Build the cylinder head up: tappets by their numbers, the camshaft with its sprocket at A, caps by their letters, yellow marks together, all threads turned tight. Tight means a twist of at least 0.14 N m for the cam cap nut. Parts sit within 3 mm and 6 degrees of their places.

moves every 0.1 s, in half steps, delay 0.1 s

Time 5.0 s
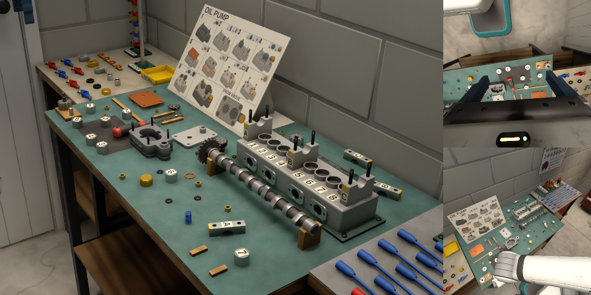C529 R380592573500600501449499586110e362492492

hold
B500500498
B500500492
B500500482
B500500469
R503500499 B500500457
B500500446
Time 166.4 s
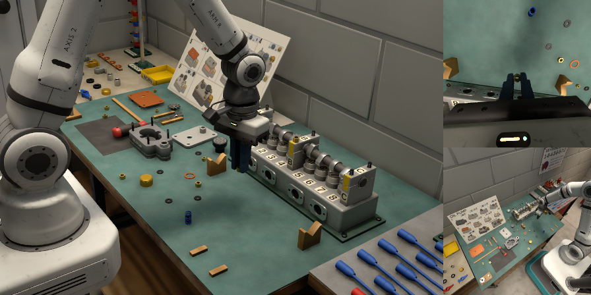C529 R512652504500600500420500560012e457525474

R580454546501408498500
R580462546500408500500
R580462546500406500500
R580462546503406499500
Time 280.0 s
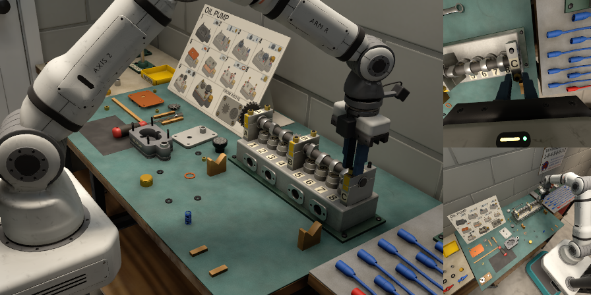C529 R566643485500600501555501416020e485542467

R498502499502380501500
R500500500502378501500
R500498500500378500500
R500500500500378500500
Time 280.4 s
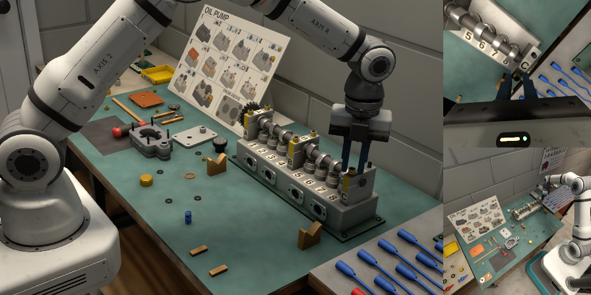C529 R566643485499600500599501486020e486542467

R500500500500378500500
R501500498500378500500
R500500500499378502500
R498500499499378502500
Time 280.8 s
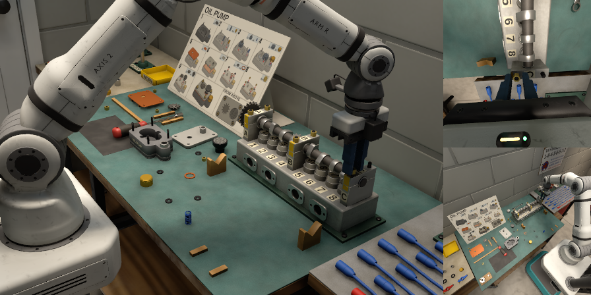C529 R566643485500600500575500567020e485542467

R498500499502378501500
R501500498502378501500
R501500498500378500500
R500502500500378500500
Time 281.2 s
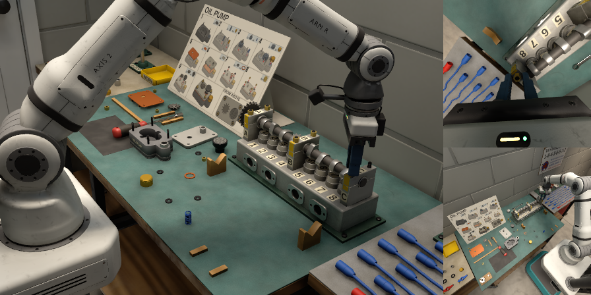C529 R566643485500600500497500600020e485542467

R499500502500378500500
R500500500500378500500
R500500500500378500500
R500500500500378500500
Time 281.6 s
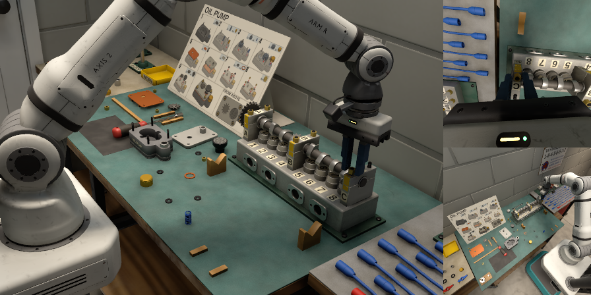C529 R566643485501600500421501562020e485542467

R500500500500378500500
R500500500499378502500
R498500499499378502500
R498500499502378501500
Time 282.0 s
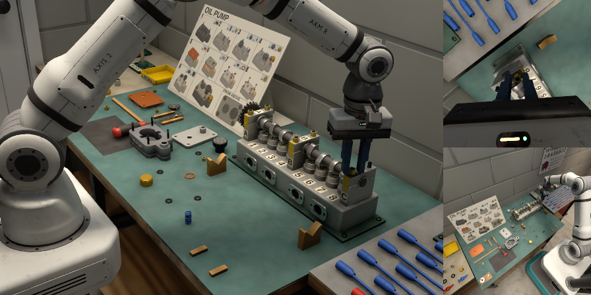C529 R566643485501600500402501480020e485542467

R500500500502378501500
R500500500500404500486
R499500502500450500500
hold
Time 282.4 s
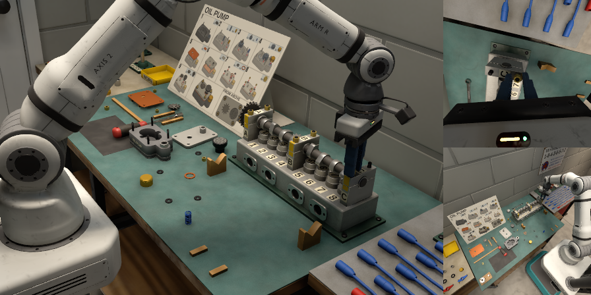C529 R566644485500600501442501419015e485542467

hold
hold
hold
R500498500500526500500
R500498500500572500500
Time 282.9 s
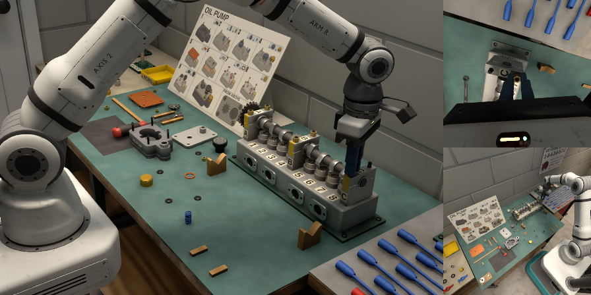C529 R566644485500600501442501418012e485542467

R500498500500608500500
R500498500500620500500
R500498500500622500500
R500498500500622500500
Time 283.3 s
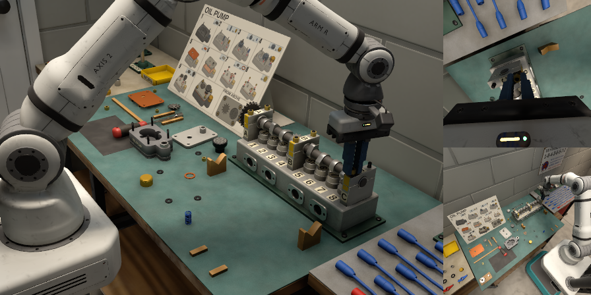C529 R566644485500600501402500479012e485542467

R500498500500622500500
R500498500500622500500
R500498500499622502500
R500498500499622502500
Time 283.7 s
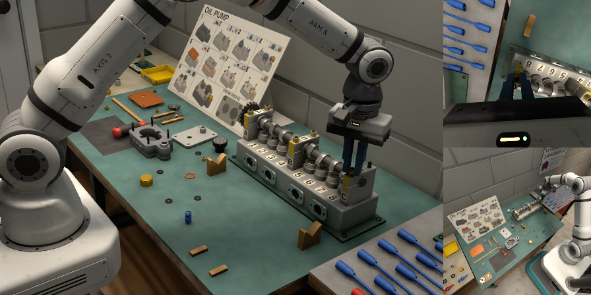C529 R566644485500600501421500562012e485542467

R502498501500622500500
R502498501500622500500
R502498501500622500500
R502498501500622500500
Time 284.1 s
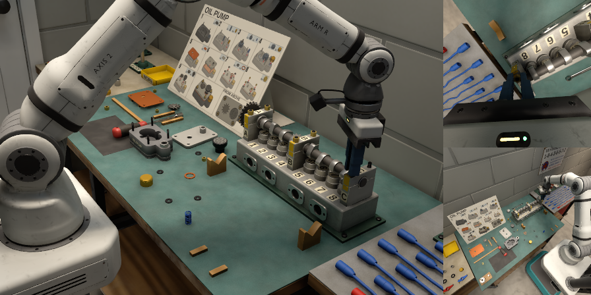C529 R566644485500600501496499600012e485542467

R502498501500622500500
R500498500500622500500
R500498500500622500500
R500498500500622500500
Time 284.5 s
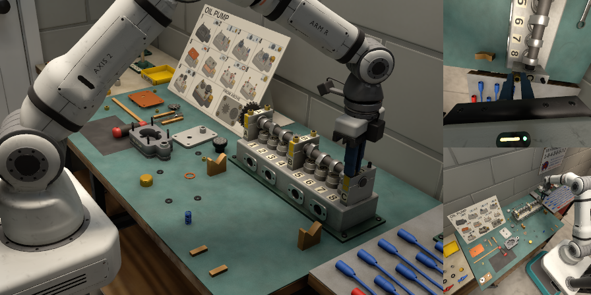C529 R566644485500600501566499575012e485542467

R500498500500622500500
R500498500500622500500
R500498500499622502500
R500498500499622502500
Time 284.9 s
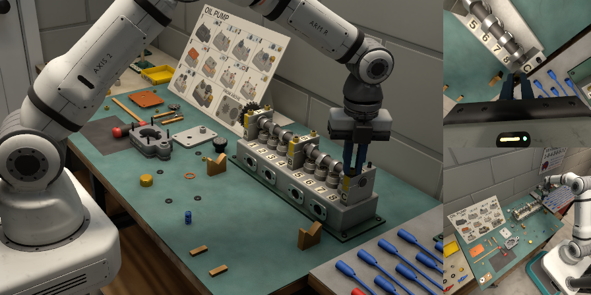C529 R566644485500600501599500486012e485542467

R500498500499622502500
R500498500500622500500
R500498500500596500500
R500498500500550500500
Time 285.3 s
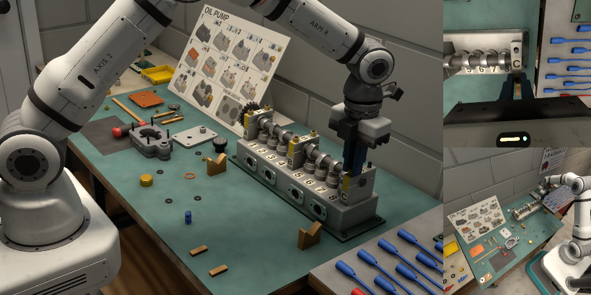C529 R566644485500600501554501416012e485542467

hold
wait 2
R500498500500500500510
R500498500500500500508
hold
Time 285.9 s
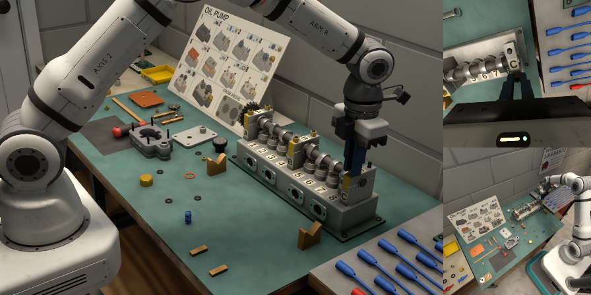C529 R566644485500600501544501410012e485542467

hold
hold
hold
R500500500500474500500
R500500500500428500500
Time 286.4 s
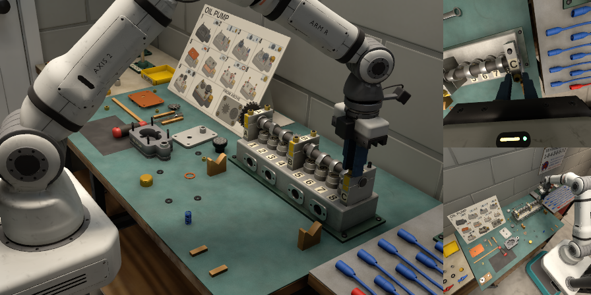C529 R566644485500600501544501410020e485542467

R500500500500392500500
R498500499500380500500
R498500499499378502500
R500500500499378502500
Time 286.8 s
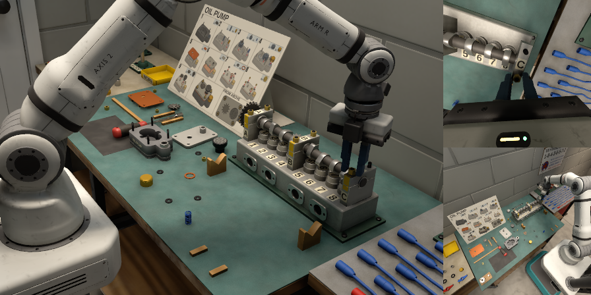C529 R566644485500600501589501455020e486542467

R500500500500378500500
R500498500502378501500
R498498499502378501500
R500500500500378500500
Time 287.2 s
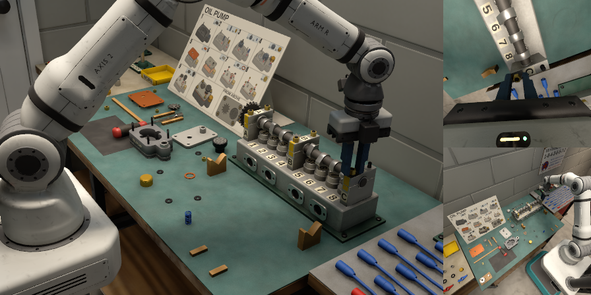C529 R566644485499600500592501539020e486542467

R500500500500378500500
R500498500500378500500
R501500498500378500500
R501500498500378500500
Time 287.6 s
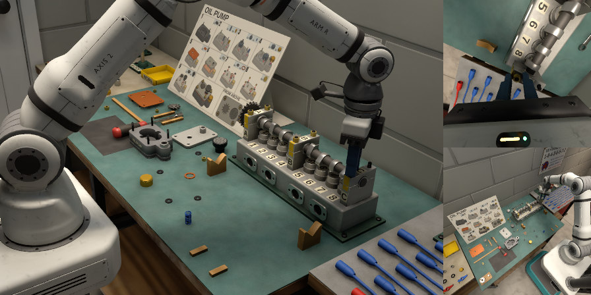C529 R566644485500600500529500596020e486542468

R500500500500378500500
R500500500500378500500
R500500500500378500500
R498498499500378500500
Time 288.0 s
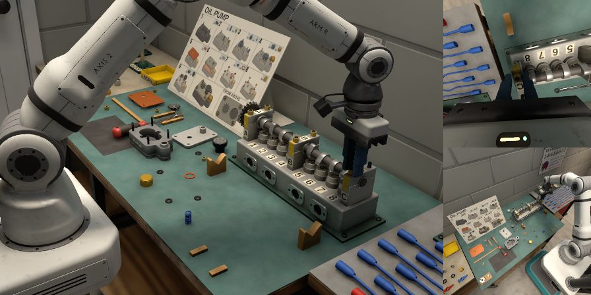C529 R566644485501600500445501584020e485542467

R498498499499378502500
R500500500499378502500
R502502501500378500500
R500500500502378501500
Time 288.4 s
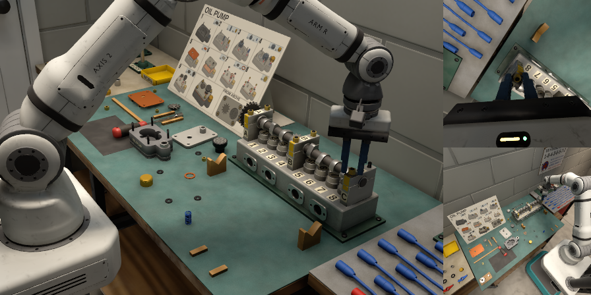C529 R566644485501600500401501512020e485542467

R498498499502378501500
R499498502502378501500
R499500502500404500486
R500500500500450500500
